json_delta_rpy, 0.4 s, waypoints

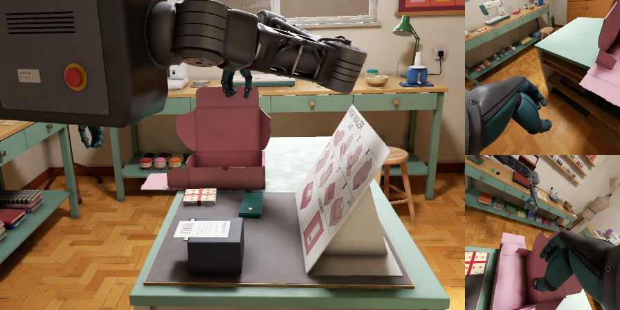R 548 -119 1108, 1 0 -100, 24 97 1, 46, tips 15 17 124, 21 78 126, 4 77 125, -12 78 122. L 479 378 934, -23 -28 -93, -97 12 21, 30, tips 15 -24 124, 21 -69 125, 4 -69 125, -12 -70 121. Base. Camera -751 -615 1362, 88 35 -31, 36 -93 -3

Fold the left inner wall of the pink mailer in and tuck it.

{"right": {"position": {"x": 3.2, "y": 2.7, "z": -77.0}, "rotation": {"roll": 0.0, "pitch": 0.2, "yaw": 0.0}, "thumb": {"thumb_x": 0.1, "thumb_y": 0.1, "thumb_z": 0.0}, "index": {"index_x": -0.1, "index_y": -0.7, "index_z": -0.8}, "ring": {"ring_x": 0.0, "ring_y": 0.1, "ring_z": 0.0}}, "left": {"position": {"x": -14.1, "y": -83.6, "z": 2.0}, "rotation": {"roll": -1.5, "pitch": -12.4, "yaw": -10.4}, "grip": 0.47, "thumb": {"thumb_x": 0.0, "thumb_y": 7.0, "thumb_z": 0.0}, "index": {"index_x": 0.0, "index_y": -8.0, "index_z": 0.0}, "middle": {"middle_x": 0.0, "middle_y": -8.0, "middle_z": 0.0}, "ring": {"ring_x": -1.0, "ring_y": -7.9, "ring_z": 0.0}}, "base": {"forward": 0.1, "left": -0.2, "turn_left": 0.0}}
